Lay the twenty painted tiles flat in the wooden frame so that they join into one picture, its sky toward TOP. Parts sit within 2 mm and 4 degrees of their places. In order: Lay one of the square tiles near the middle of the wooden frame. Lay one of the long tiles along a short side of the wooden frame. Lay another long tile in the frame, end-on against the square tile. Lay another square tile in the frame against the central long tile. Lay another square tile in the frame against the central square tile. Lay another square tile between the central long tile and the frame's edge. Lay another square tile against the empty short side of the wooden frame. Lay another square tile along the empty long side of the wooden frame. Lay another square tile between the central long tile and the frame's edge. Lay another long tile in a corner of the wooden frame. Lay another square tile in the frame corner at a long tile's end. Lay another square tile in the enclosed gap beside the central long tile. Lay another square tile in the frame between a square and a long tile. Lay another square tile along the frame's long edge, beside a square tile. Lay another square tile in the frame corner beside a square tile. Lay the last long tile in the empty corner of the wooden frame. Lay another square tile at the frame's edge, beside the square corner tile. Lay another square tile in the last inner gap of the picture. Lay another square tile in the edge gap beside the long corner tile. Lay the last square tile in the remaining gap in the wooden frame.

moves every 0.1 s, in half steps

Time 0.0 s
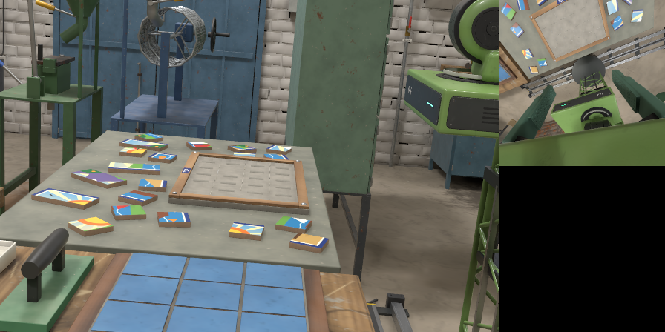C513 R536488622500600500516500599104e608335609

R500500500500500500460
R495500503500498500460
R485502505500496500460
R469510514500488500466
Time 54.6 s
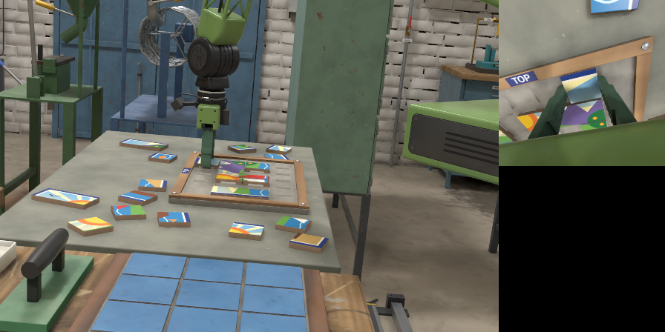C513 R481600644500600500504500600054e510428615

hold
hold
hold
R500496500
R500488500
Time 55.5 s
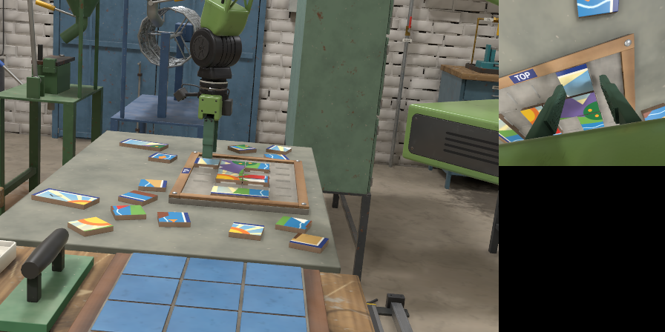C513 R483594649500600500511500599060e514424616

R533488599500542500500
R540498614500548500500
R544502621500550500500
R544502621500550500500
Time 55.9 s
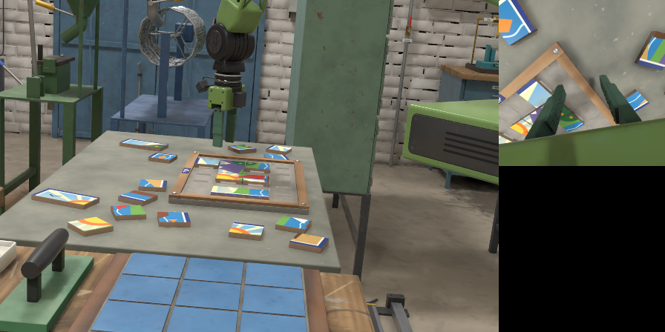C513 R491592672500600500544500590060e525428628

R542506617500550500500
R539512612500548500500
R534516597502540499500
R527518576503530501500
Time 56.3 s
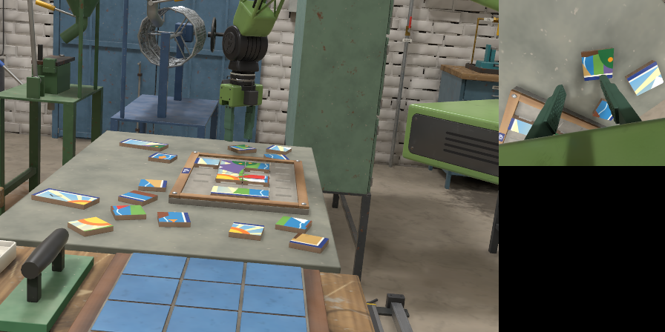C513 R499595697501600499572500569060e535437640

R515516546503520501500
R509514524500512500500
R502506508
R499502503
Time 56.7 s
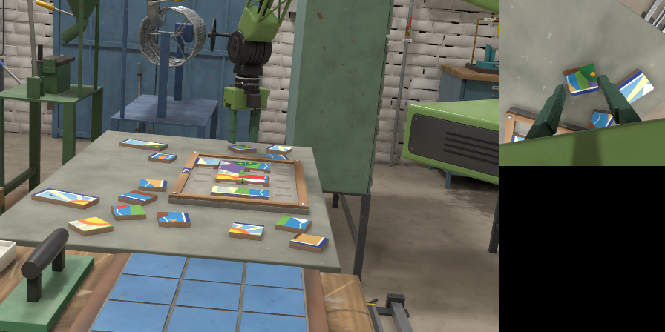C513 R501597703500600499579500561060e537442644

R500500500
hold
hold
hold
R499510498500498500508
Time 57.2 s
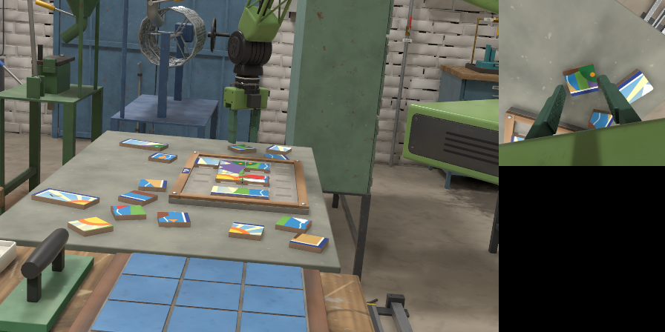C513 R501597703500600500579500562060e537442644

R499518498500496500500
R499522498
R499518498
R500514500
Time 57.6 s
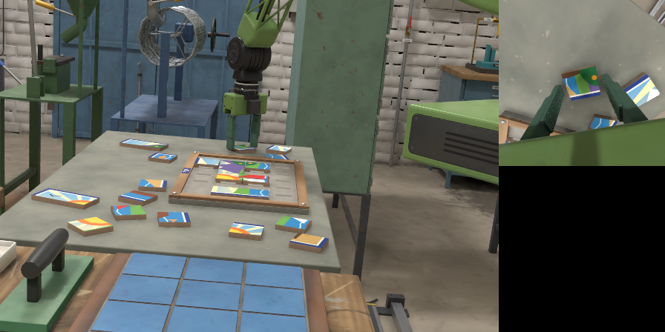C513 R501601703500600500578500563068e536445645

R500508500
R500504500
hold
hold
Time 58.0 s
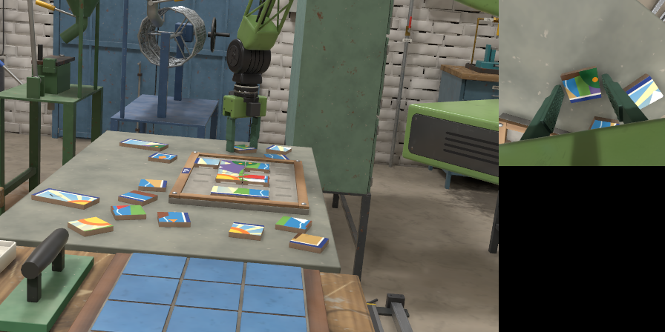C513 R501603703500600500578500563068e536446646

R500500500500498500475
hold
hold
hold
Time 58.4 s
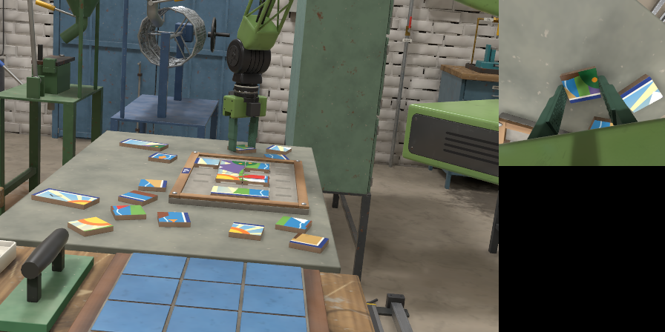C513 R501603703500600500577500564054e536446646

hold
hold
R500494500
R500484500
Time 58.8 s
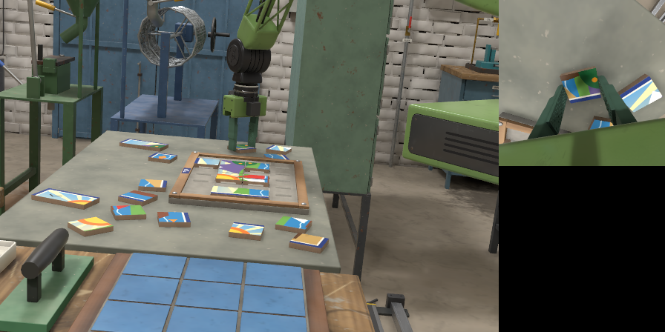C513 R501602703500600500577500564054e536445645

R501470497
R501458497500496500500
R503456488500480500500
R505464473500458500500
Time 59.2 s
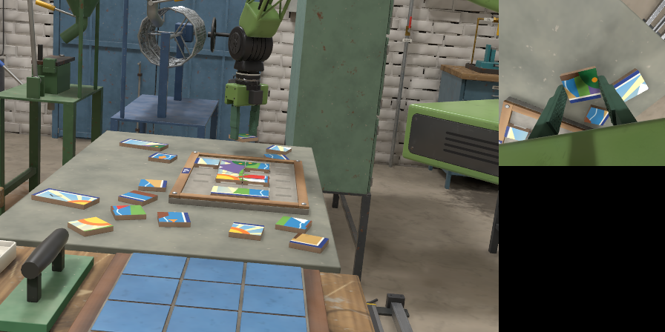C513 R502594701500600500570500572054e537439643

R507474459500440500500
R510488451500428500500
R511496448500420500500
R512500446500416500500
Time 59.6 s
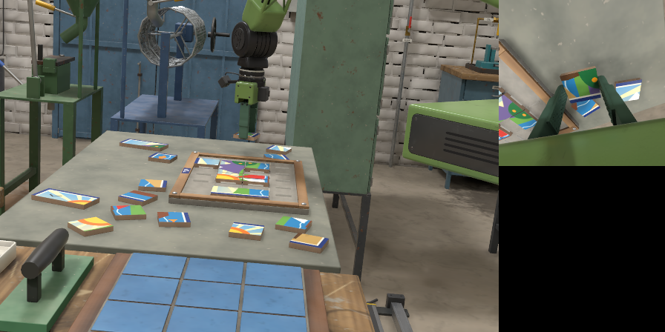C513 R504591692500600500529500596054e537431639

R511500444500416500500
R509500445500416500500
R509500445499416498500
R511500444499416498500
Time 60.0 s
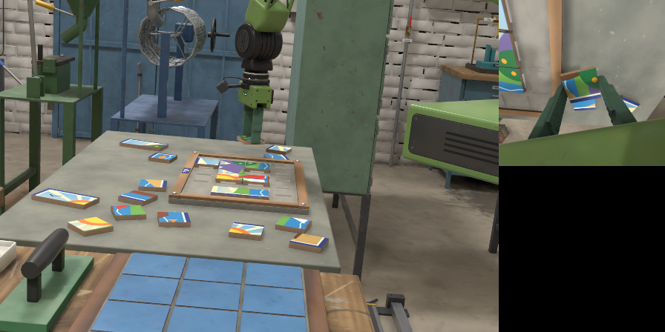C513 R506591678500600500459500591054e536426635

R511500444498416501500
R512500446498416501500
R512502446500416500500
R511506444500416500500
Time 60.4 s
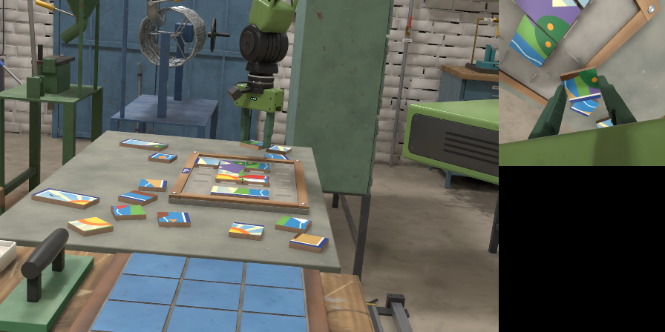C513 R509592666500600500413500549054e534422631

R511508448500424500500
R508510456499434498500
R505510469499452498500
R503510483500472500500
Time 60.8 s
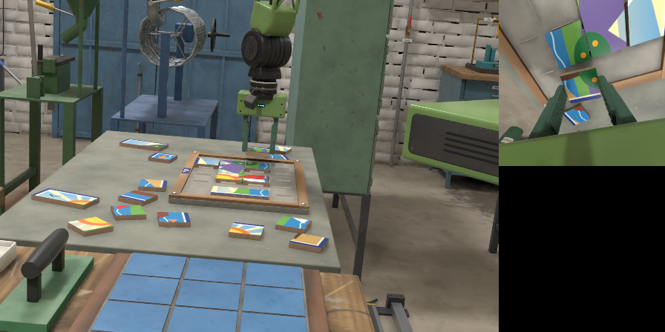C513 R511594658500600500400500510054e532421629

R503506492500488500500
R501502497500496500500
hold
hold
hold
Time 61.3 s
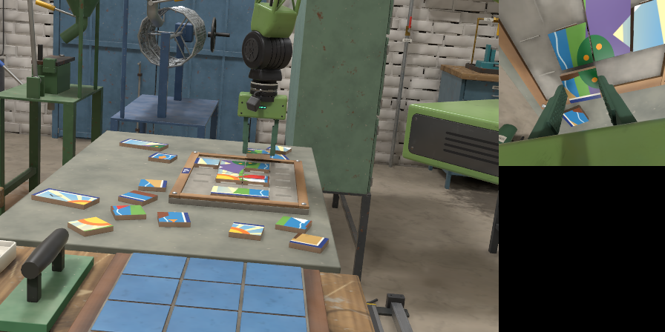C513 R511595657500600500400500504054e531421629

R500508500
R500516500
R501520502
R501518502500498500500
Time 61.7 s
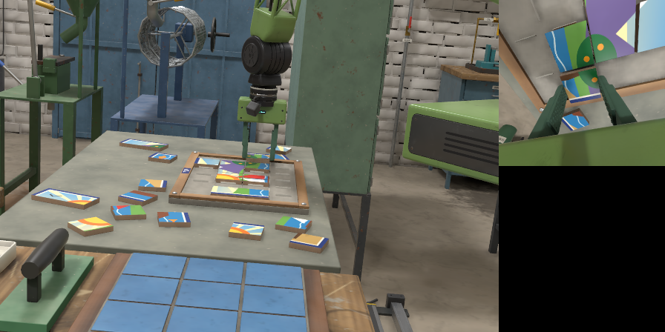C513 R511598657500600500400500504054e531424630

R500514500
R500508500
R500504500
hold
hold
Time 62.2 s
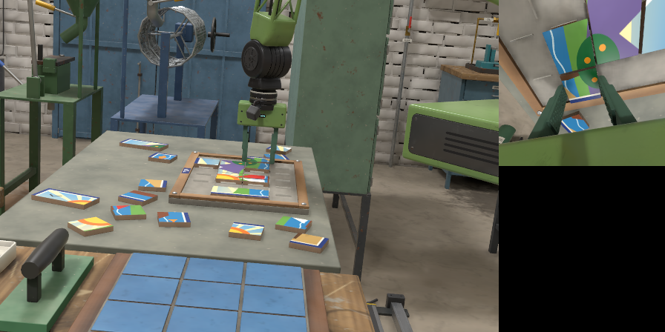C513 R511600657500600500400500503054e530426631

R500500500500500500510
R500500500500500500505
hold
hold
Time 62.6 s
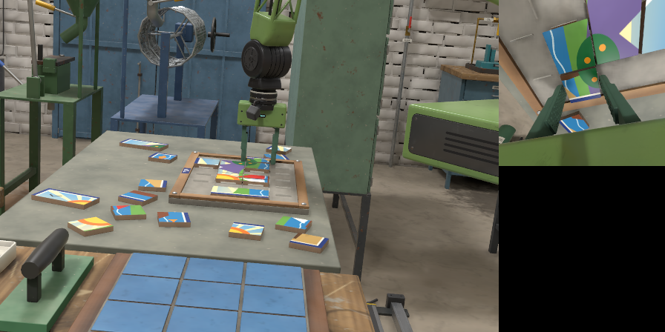C513 R511600657500600500400500503059e530426631

R500496500
R500490500
R502482504
R504474509
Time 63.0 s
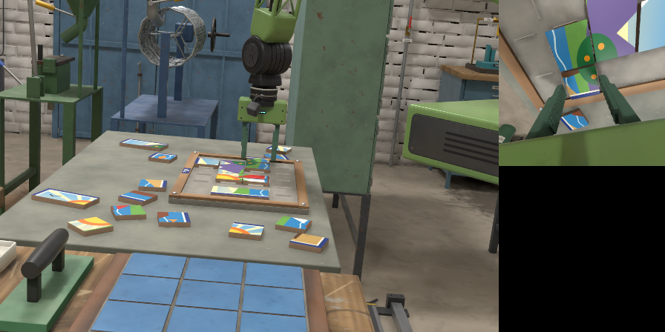C513 R511598658500600500400500503059e531424630

R511472524500494500500
R523478544500488500500
R533490566498484501500
R539502579498480501500
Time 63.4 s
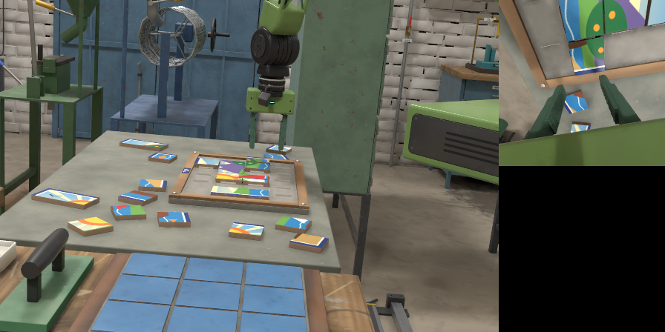C513 R515593667500600500400500495059e538421633

R538512577500482500500
R533518566502484499500
R525518548502488499500
R514514529500492500500
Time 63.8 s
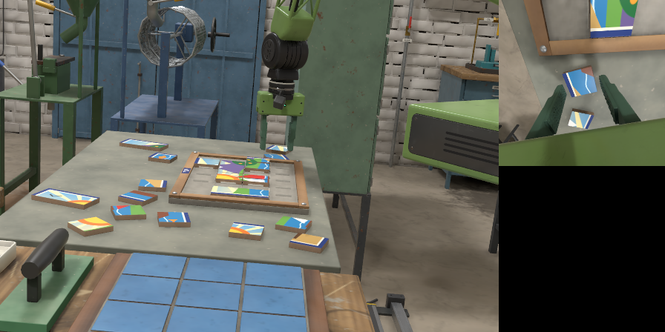C513 R523596682500600500402500483059e545427641

R506510513
hold
hold
hold
hold
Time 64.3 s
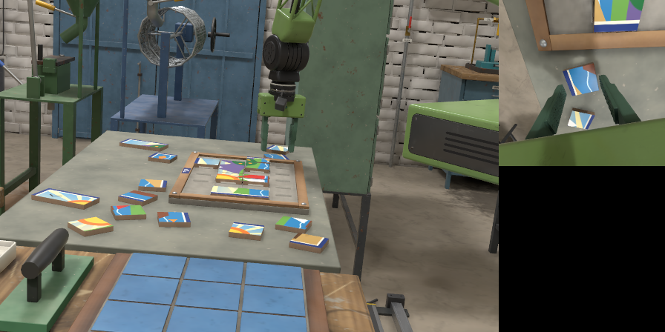C513 R523597683500600500402500482059e546428642

R500508500500500500509
R500516500
R500520500
R502518499
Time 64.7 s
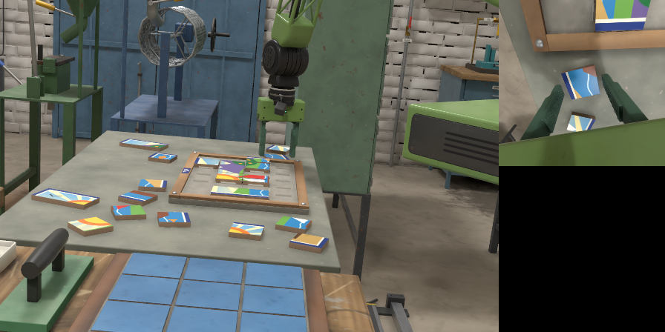C513 R523601683500600500402500482068e545431643

R502512499
R500508500
hold
hold
hold
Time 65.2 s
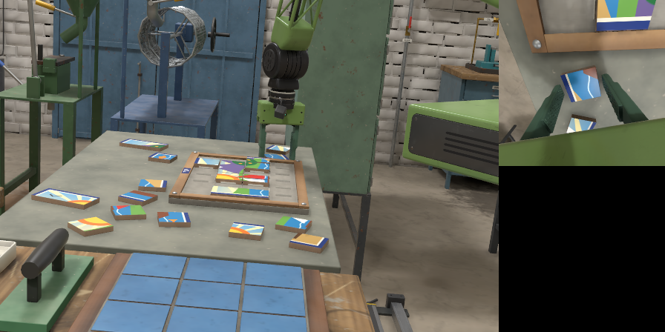C513 R523602683500600500402500482068e545432644

R500502500500500500475
hold
R500500500
hold
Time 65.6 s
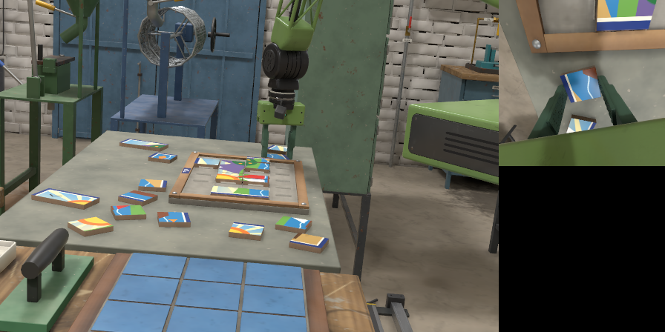C513 R523602683500600500402500482054e545432644

hold
hold
R500494500
R500484500
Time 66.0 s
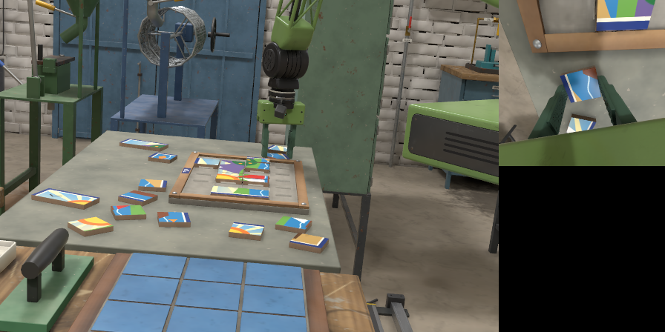C513 R523601683500600500402500482054e545432644

R501472497
R499462494
R500458476500502500500
R499462452500506500500
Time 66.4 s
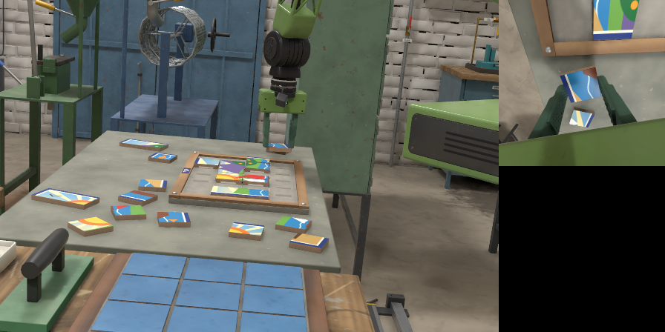C513 R523594679500600500401500483054e546425640

R500476425500510500500
R499490403500512500500
R501498389500512500500
R501498385500512500500
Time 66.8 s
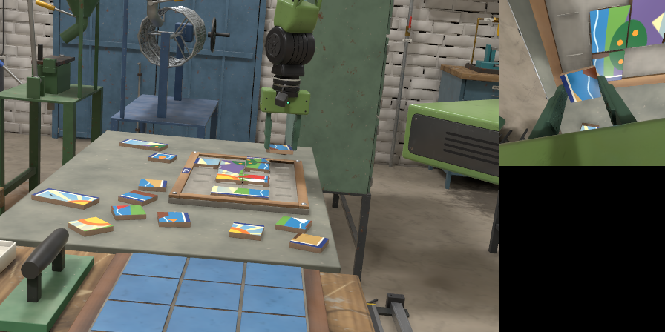C513 R524591658500600501400500492054e541417632

R501502385497514499500
R500506387497514499500
R501508400500512500500
R501510418500508500500
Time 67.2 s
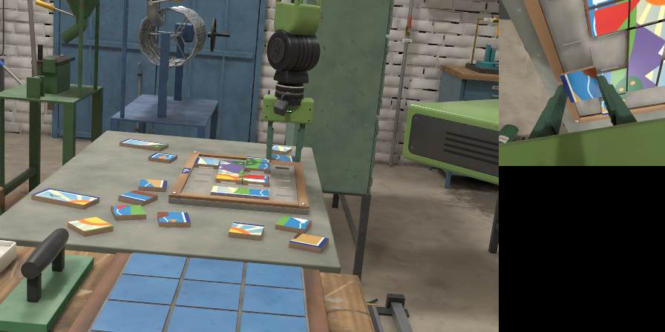C513 R524593634500600501400500501054e533414625

R501512442499506498500
R499510465
R499506485500502500500
hold
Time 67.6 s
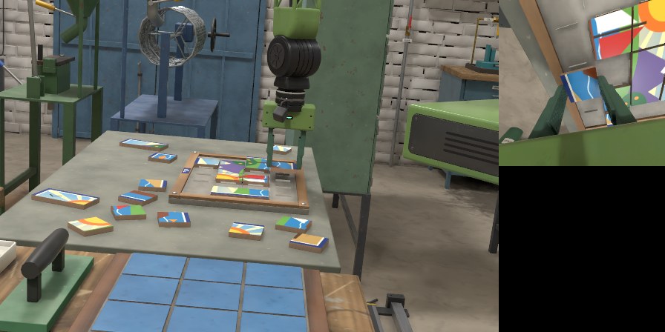C513 R524595628500600500400500504054e529416622

hold
hold
R500506500
R500514500
R500518500
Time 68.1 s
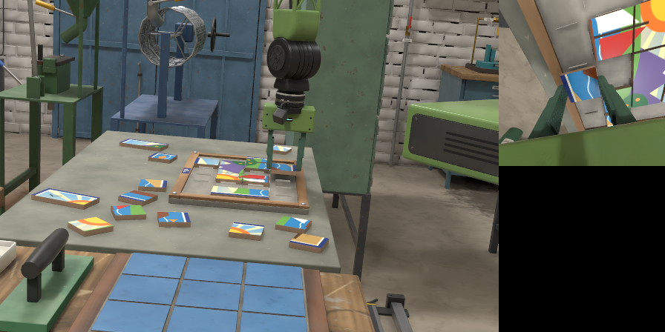C513 R524596628500600500400500504054e528417623

R500518500
R502514499
R500508500
R500502500
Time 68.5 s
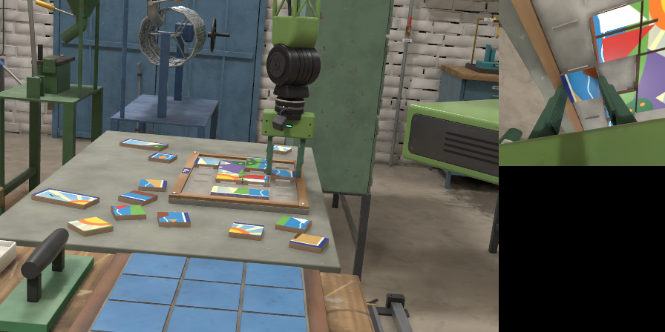C513 R524599628500600500400500504054e527420624

hold
hold
R500500500500500500510
R500500500500500500506
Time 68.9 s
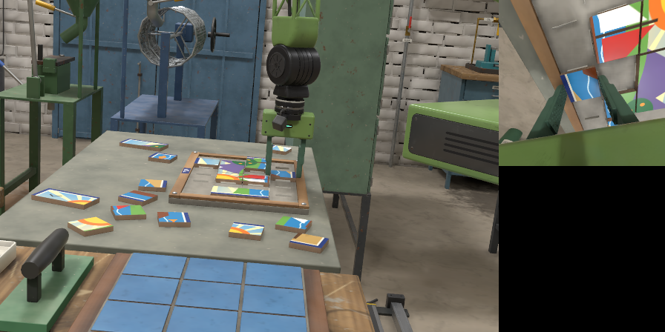C513 R524599628500600500400500504060e527420624

hold
hold
R500498500
R500492500
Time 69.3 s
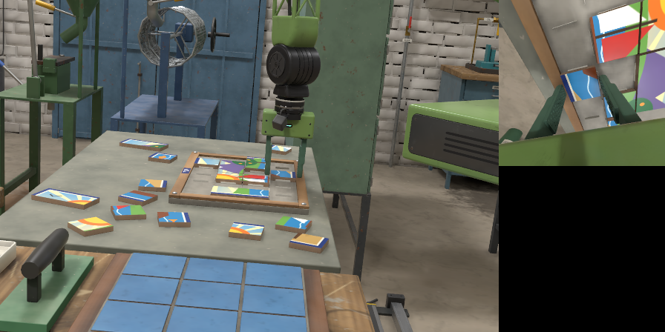C513 R524599628500600500400500504060e527420624

R500484504500502500500
R501476511500508500500
R503474534500522500500
R502478565500544500500
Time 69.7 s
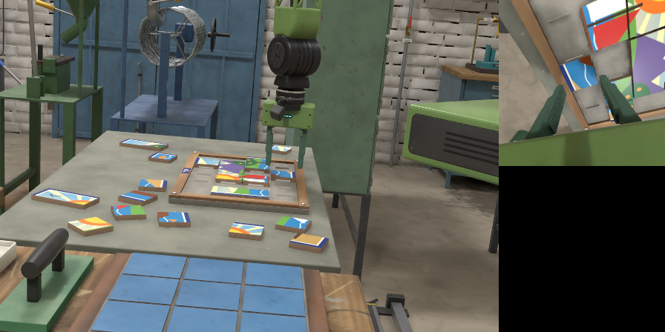C513 R525594633500600500401500516060e530416624

R501486597500564500500
R504494617500576500500
R506498630500586500500
R504500635500590500500
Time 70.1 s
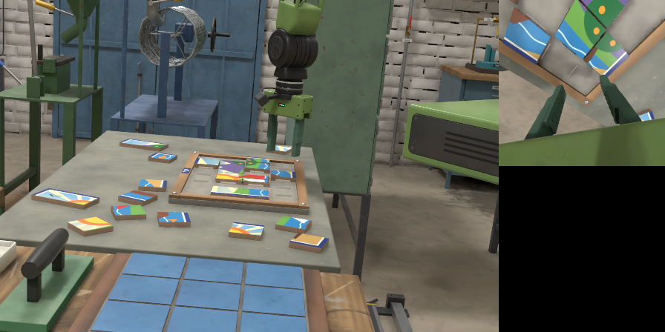C513 R525592655500600500422500562060e540417632

R503502638502590499500
R505502637502590499500
R505504637502590499500
R505508633503588501500
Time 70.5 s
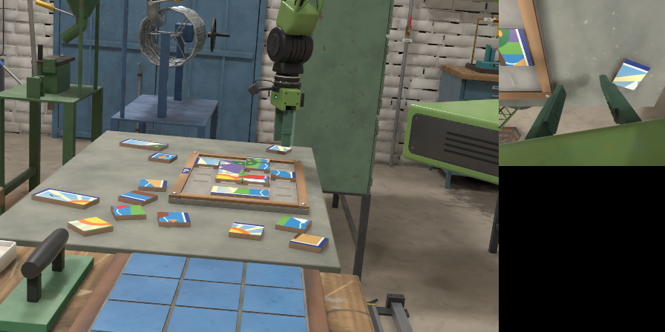C513 R526593689501600500487500599060e548425642

R503516620501580502500
R503518600500568500500
R501518572502550499500
R500516542503528501500
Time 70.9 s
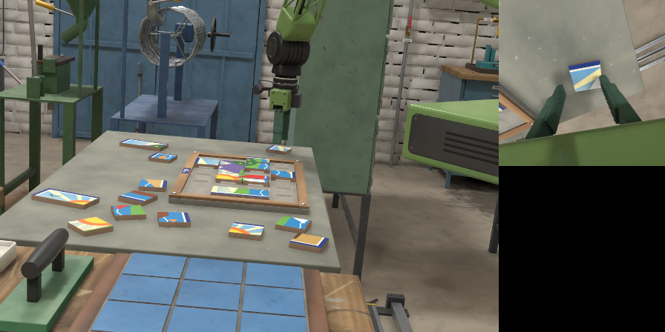C513 R526596708500600500531500595060e553436650

R500510520503512501500
hold
hold
R500500500500500500500
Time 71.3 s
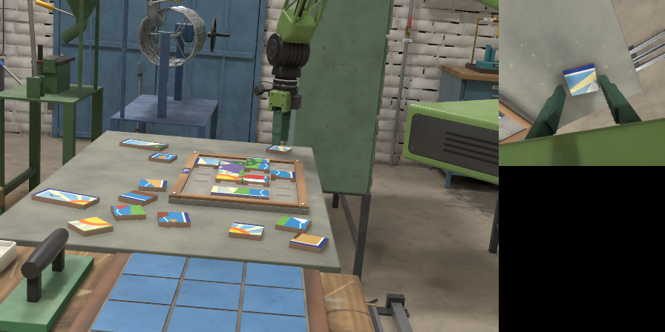C513 R526597709500600500534500594060e553438651

hold
hold
hold
R500508500500500500508
R500516500
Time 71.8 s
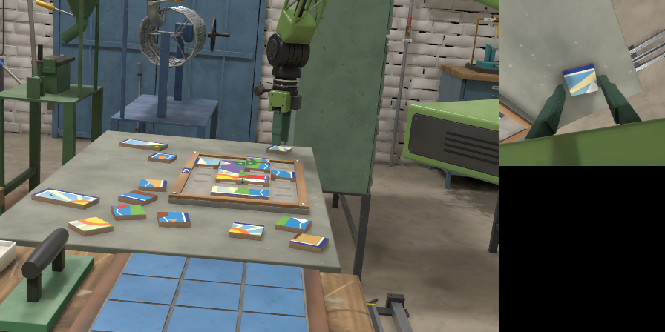C513 R526598710500600500534500594060e553439651

R500518500
R500516500
R500512500
R500508500
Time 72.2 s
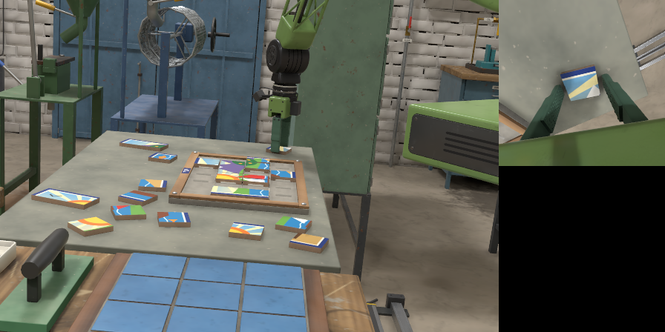C513 R526602710500600500535500594068e552441652

R500504500
hold
hold
hold
R500500500500500500475
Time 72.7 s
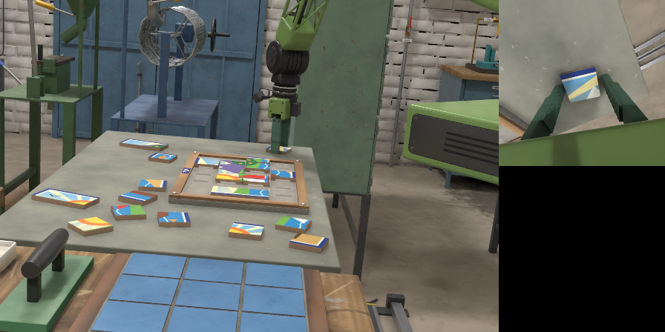C513 R526602710500600500535500594068e552442653

hold
hold
hold
hold
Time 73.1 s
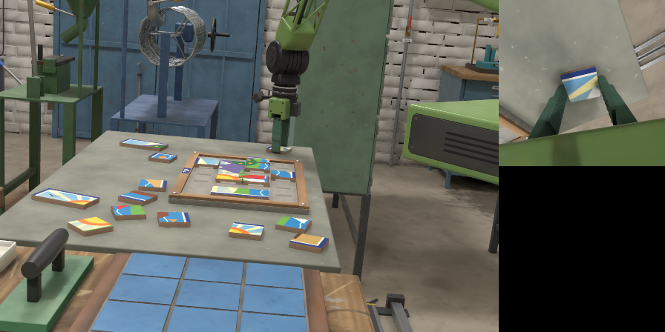C513 R526602710500600500535500594054e552442653

hold
R500498500
R500488500
R499478498
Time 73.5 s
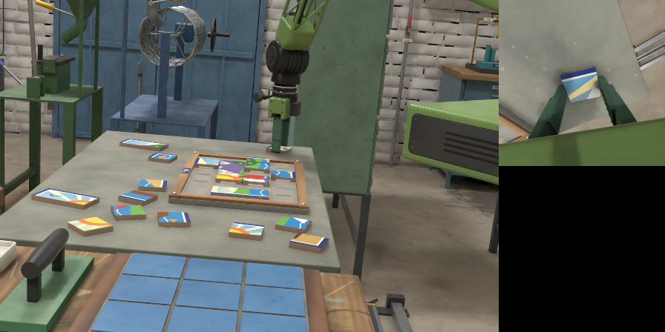C513 R526601710500600500535500594054e553441652

R497466495
R492458488500498500500
R480460467500496500500
R466470441500494500500
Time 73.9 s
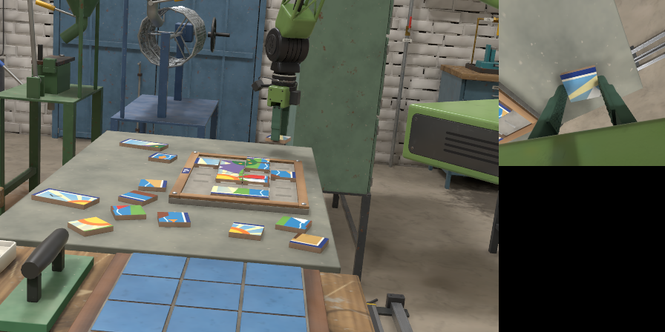C513 R524593706500600500533500594054e552434648

R448482414500490500500
R439494394499488498500
R433500386500488500500
R432500384498486501500
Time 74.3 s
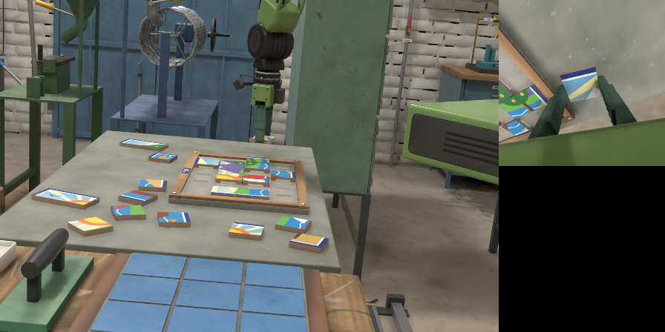C513 R512591684500600501525499597054e540426638

R435498385498486501500
R433500386500488500500
R432500384499488498500
R432500384497486499500
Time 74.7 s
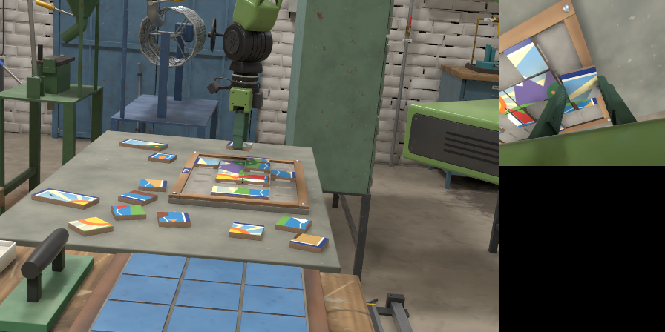C513 R499591662500600501517499599054e525421624

R436504387498486501500
R439506394498488501500
R447510410500490500500
R458512429500492500500
